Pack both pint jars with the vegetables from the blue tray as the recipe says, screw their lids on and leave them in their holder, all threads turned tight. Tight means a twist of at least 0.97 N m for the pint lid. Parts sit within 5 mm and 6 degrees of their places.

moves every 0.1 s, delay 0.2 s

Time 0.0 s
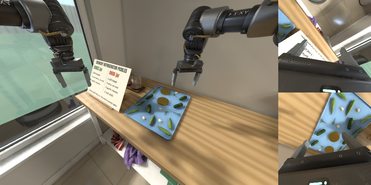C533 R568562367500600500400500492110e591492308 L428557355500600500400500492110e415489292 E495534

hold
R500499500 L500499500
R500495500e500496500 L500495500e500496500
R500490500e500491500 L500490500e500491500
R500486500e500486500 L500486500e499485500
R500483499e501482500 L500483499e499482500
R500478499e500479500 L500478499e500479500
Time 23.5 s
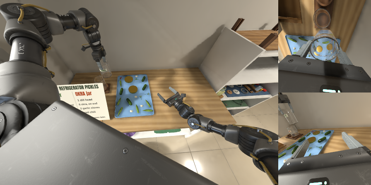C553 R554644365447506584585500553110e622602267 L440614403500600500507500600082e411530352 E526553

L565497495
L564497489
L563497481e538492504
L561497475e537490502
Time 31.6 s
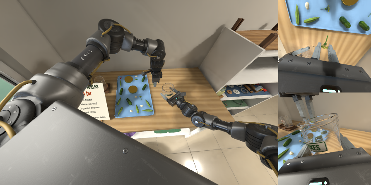C553 R558645366448514584582481554083e625596269 L538634373510599504504496600023e476542358 E526553

L542479469501513495500
L532499480501509496500
L517514492
L505515499
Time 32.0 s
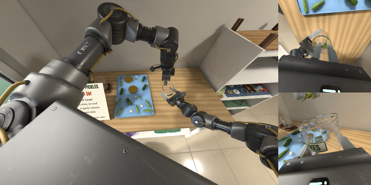C553 R558645366448514584582481554083e625596269 L554618361519598503523492597023e483531354 E526553

hold
hold
hold
hold
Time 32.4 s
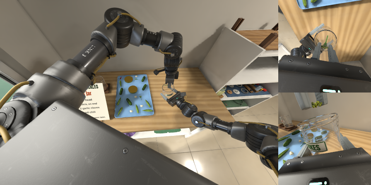C553 R558645365448514584582481554083e625596269 L559623358520598503526492596023e486534353 E526553

hold
L503514501500501500500
L505528502
L507536501
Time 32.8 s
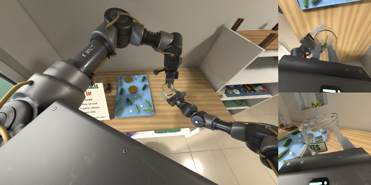C553 R558645366448514584582481554083e625596269 L559623359521598503526492596023e487536353 E526553

L508535501
L507532500
L505526501501500500510
L502515500501500500509
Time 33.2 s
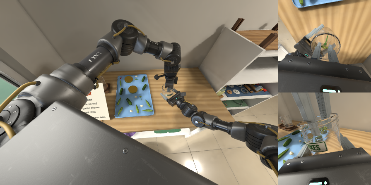C553 R558645365448514584582481554083e625596269 L561636359520598502527492596023e491544352 E526553

hold
hold
hold
hold
